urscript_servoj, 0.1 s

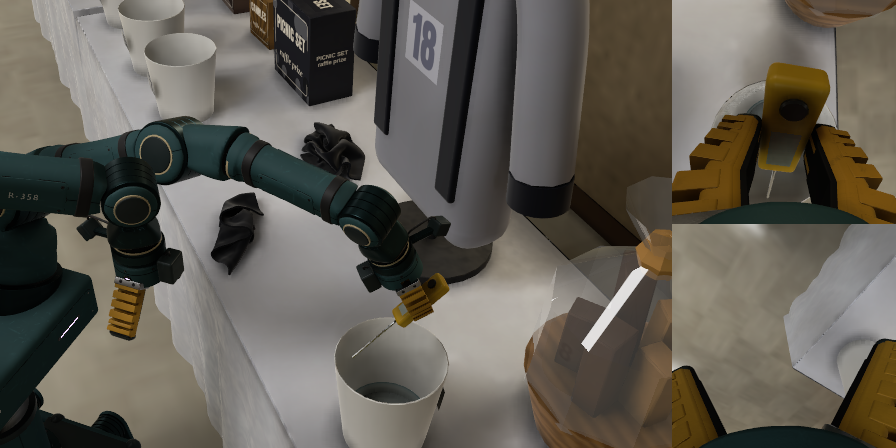R joints -28 18 1 101 -19 72 36, 462 -45 406, 0 0 -100, 0 100 0, 87. L joints -8 58 2 40 -40 68 -130, 789 186 325, 35 24 -91, 57 -82 0, 31. Torso joints 95. Camera 957 -721 1219, -24 73 -64, 94 34 3
servoj([-0.4837, 0.3062, 0.0193, 1.7632, -0.3268, 1.2625, 0.6325]) # right
rq_move(1) # right
servoj([-0.1344, 1.0195, 0.0290, 0.6966, -0.7017, 1.1864, -2.2675]) # left
rq_move(164) # left
set_torso([0.095])

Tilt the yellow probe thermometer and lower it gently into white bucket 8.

servoj([-0.1246, 1.0234, 0.0181, 0.7695, -0.7122, 1.1184, -2.2275]) # left
rq_move(187) # left
